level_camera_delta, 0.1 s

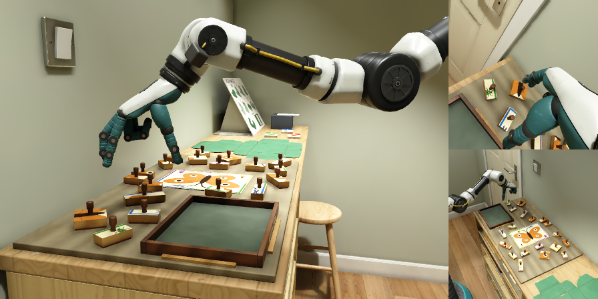R -137 140 643, 0 100 0, -99 0 -14, 96, tips 15 -12 123, 24 105 124, 6 106 125, -10 40 67, -21 39 59. Base. Camera 277, 0 19 98, 100 -1 0

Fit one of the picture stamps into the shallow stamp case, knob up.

R513505518500500500482t500513501i500485501m500487500r500500500l500500500 B500500500
